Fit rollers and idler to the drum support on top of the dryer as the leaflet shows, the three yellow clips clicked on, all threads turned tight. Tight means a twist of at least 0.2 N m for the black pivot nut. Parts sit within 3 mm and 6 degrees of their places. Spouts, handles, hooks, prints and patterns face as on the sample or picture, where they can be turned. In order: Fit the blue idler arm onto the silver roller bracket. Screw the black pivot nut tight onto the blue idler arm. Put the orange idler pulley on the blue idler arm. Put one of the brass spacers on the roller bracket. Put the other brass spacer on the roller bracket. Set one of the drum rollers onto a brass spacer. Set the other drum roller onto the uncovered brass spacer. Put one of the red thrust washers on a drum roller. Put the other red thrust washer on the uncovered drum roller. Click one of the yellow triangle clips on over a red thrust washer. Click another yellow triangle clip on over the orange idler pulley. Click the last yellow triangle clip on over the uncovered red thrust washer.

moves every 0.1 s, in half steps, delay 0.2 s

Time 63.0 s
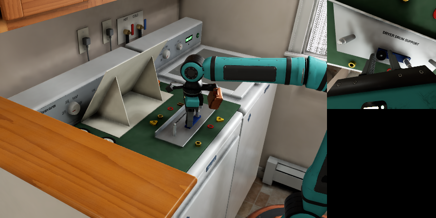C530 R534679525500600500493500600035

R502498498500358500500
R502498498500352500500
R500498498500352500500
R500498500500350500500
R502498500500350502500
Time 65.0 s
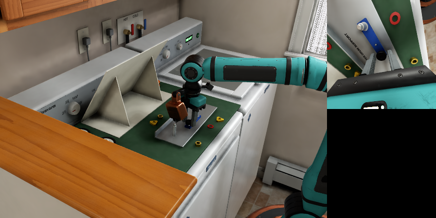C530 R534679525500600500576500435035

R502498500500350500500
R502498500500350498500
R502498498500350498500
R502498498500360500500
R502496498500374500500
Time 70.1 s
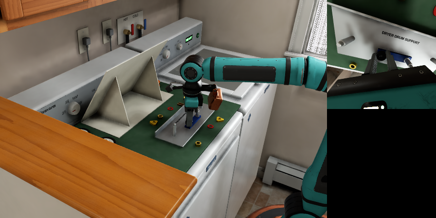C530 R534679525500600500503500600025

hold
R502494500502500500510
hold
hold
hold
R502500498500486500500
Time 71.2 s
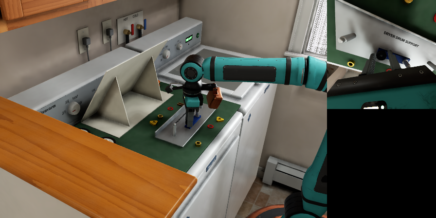C530 R534679525500600500487500599035

R502498498500352500500
R502498498500350500500
R502498498500350500500
R502498500500350500500
R502498500500350500500
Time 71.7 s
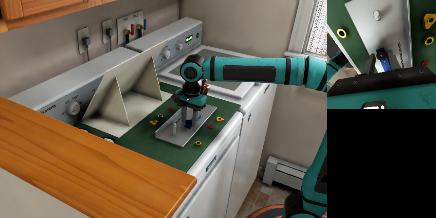C530 R534679525500600500412500548035

R502498500500350500500
R502498500500350502500
R502498500500352502500
R502496500500352500500
R502496498500352500500
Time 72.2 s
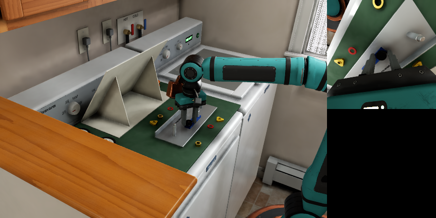C530 R534679525500600500413501451035

R502498498500350500500
R502498498498350500500
R502498500498350500500
R502498500498350500500
R502498500500350500500
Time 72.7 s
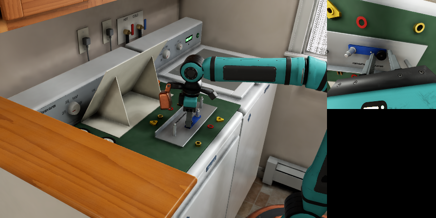C530 R534679525500600500495500400035

R502498500500350500500
R502498498500350500500
R502498500500350500500
R502498500500350500500
R502498500500352500500
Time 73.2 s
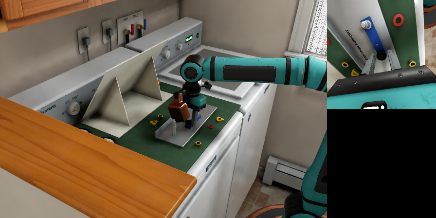C530 R534679525500600500582500443035

R502498498500352500500
R502498498500350500500
R502496498500358500500
R502498500500374498500
R502498500500404498500
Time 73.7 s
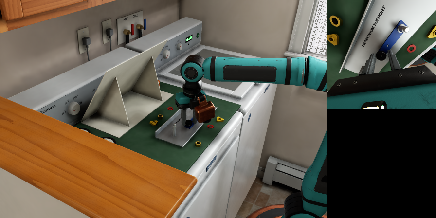C530 R534679525500600500592500539035

R502498500500442500500
R502498498500472500500
hold
hold
hold
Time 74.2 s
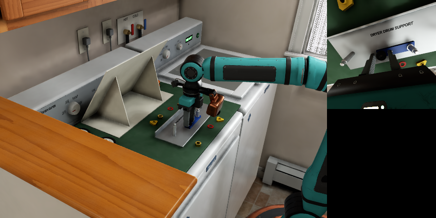C530 R534679525500600500553500585035

R502498500500500500465
hold
hold
hold
R502496500500516500500
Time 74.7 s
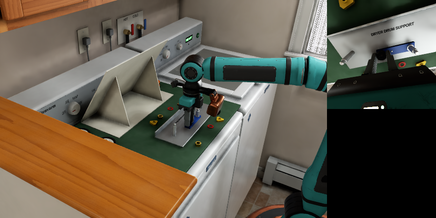C530 R534679525500600500551500586026

R502496500500544500500
R502496500500578500500
R502496500500610500500
R502496500500632500500
R502496500500644500500
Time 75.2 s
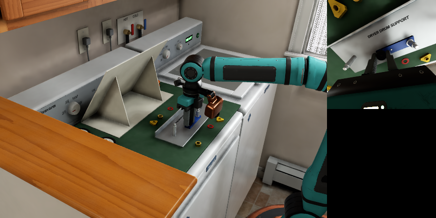C530 R534679525500600500571500570025

R502496500500648500500
R502496500500650500500
R502496500500650500500
R502496500500650500500
R504496501500650500500
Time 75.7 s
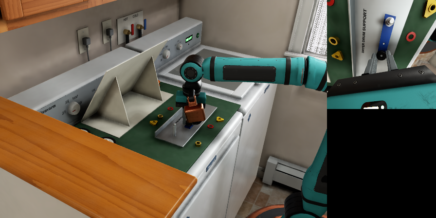C530 R534679525500600500598500481025

R504496501500650500500
R504496501500648500500
R504496501500648500500
R504496501500650500500
R504496501500650500500
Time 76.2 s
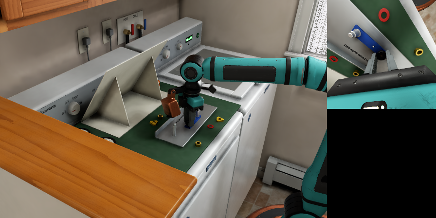C530 R534679525500600500536500407025

R504496501500650500500
R504496501500650500500
R504496501500650500500
R504496499500650500500
R504496499500650500500
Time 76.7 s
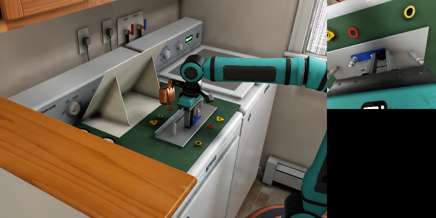C530 R534679525500600500440500420025

R504496499500650500500
R502496498500650500500
R502496498500650500500
R502496498500650500500
R502496498500648500500
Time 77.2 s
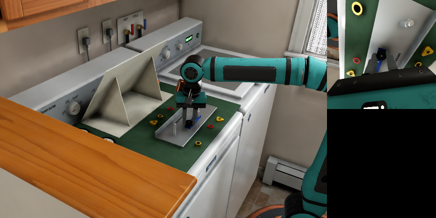C530 R534679525500600500400500509025

R502496498500648500500
R502496500500650500500
R502494500500642500500
R502494500500626500500
R502494500500596500500
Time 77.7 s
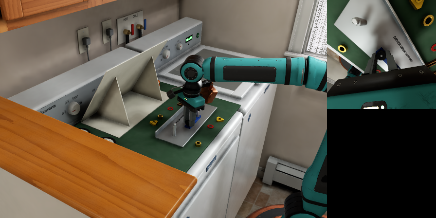C530 R534679525500600500454500589025

R502494500500560500500
hold
hold
hold
hold
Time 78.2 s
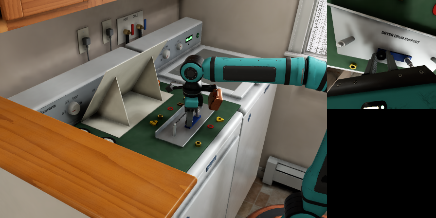C530 R534679525500600500505500600025

hold
R502494500500500500510
hold
hold
hold
R502500498500494500500
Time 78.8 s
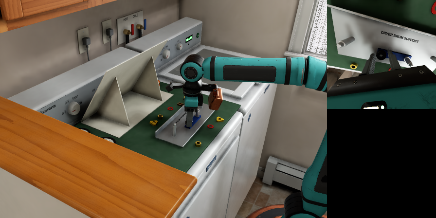C530 R534679525500600500505500600035

R502500498500470500500
R502498498500440500500
R502498500500404500500
R502498500500378500500
R502498500500362500500
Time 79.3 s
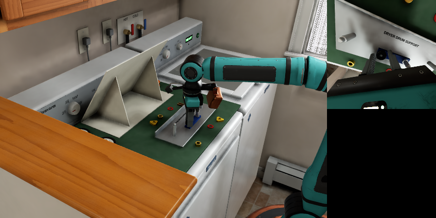C530 R534679525500600500487500599035

R502498498500354502500
R502498498500352502500
R502498498500350500500
R502498500500350500500
R502498500500350500500
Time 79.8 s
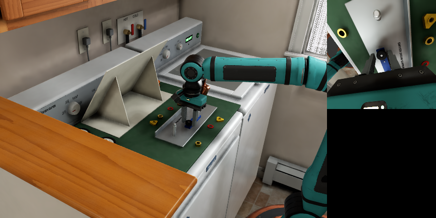C530 R534679525500600500412500548035

R502498500500350500500
R502496498500350502500
R502496498500350502500
R502498500500352502500
R502498500500352500500
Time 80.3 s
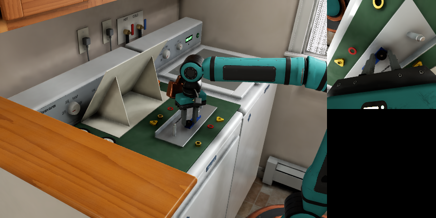C530 R534679525500600500413500451035

R502498500500350500500
R502498498500350500500
R502498498500350500500
R502498500500350500500
R502498500500350500500
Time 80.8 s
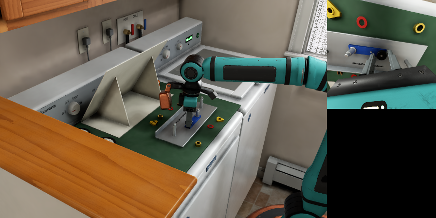C530 R534679525500600500495500400035

R502498500498350500500
R502498500498352500500
R502498500500352500500
R502498500500350500500
R502498498500350500500
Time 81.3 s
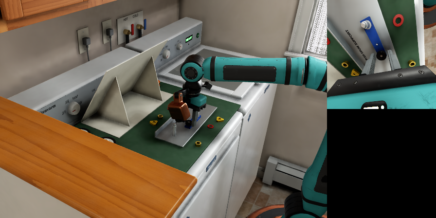C530 R534679525500600500582500443035

R502498498500350500500
R502498498500350500500
R502496500500354500500
R502496500500366500500
R502498500500386500500
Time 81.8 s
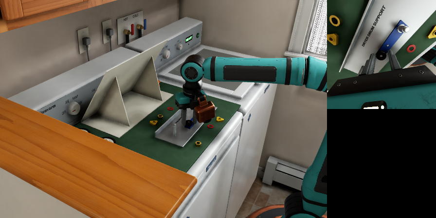C530 R534679525500600500592500540035

R502498498500422500500
hold
hold
hold
hold
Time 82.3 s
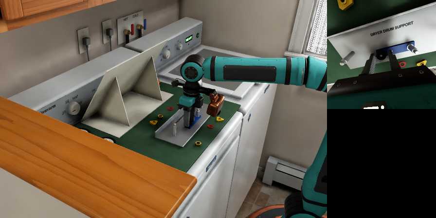C530 R534679525500600499552501585035

R502498500502500500464
hold
hold
hold
R502498500500506500500
R502498500500530500500
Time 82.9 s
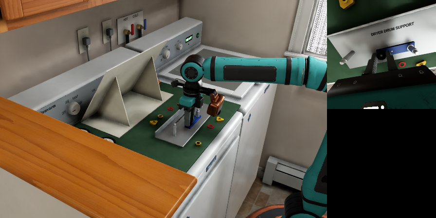C530 R534679525500600500551500586025

R502498500500560500500
R502498500500596500500
R502498500500622500500
R502498500500638500500
R502498500500646500500
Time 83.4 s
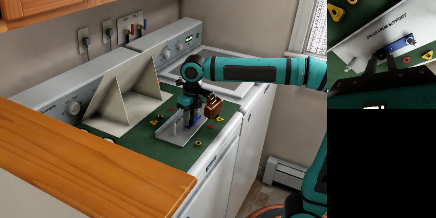C530 R534679525500600500577500564025

R502498500500648500500
R502498500500650500500
R502498500500650500500
R504498501500650500500
R504498501500650500500
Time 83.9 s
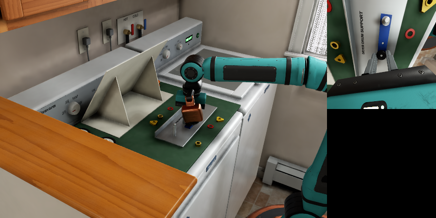C530 R534679525500600500596500472025

R504498501500650500500
R504498501500650500500
R504498501500650500500
R504496501500650500500
R504496501500650500500
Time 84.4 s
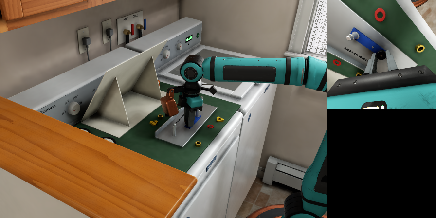C530 R534679525500600500527500404025

R504496501500650500500
R504496501500650500500
R504496499500650500500
R504496499500650500500
R504496499500650500500
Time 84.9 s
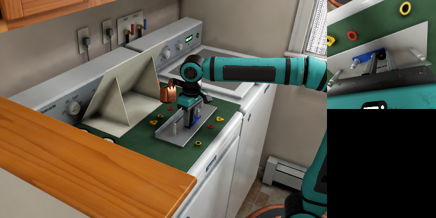C530 R534679525500600500432500426025

R504496499500650500500
R502496498500650500500
R502496498500648500500
R502496498500648500500
R502496498500650500500
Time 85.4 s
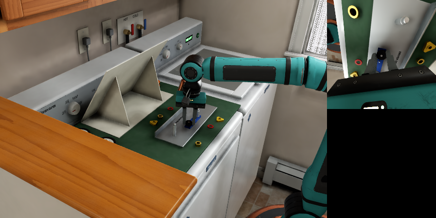C530 R534679525500600500402500519025

R502496498500650500500
R502496498500648500500
R502496498500634500500
R502496500500614500500
R502496500500578500500
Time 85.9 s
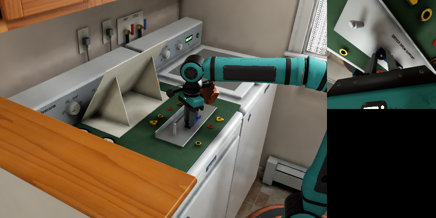C530 R534679525500600500463500593025

hold
hold
hold
hold
hold
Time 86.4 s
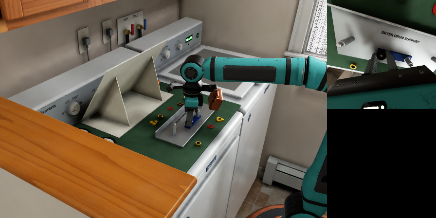C530 R534679525500600500505500600025

hold
R502496500500500500510
hold
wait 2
R502498498500484500500
R502498498500456500500
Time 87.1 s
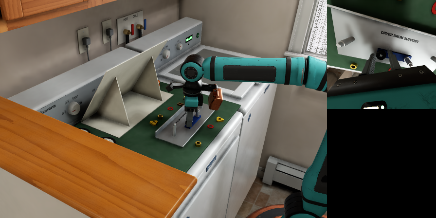C530 R534679525500600500505500600035

R502498498500422500500
R502498500500390500500
R500498500500368500500
R500498500500356500500
R502498498500352502500
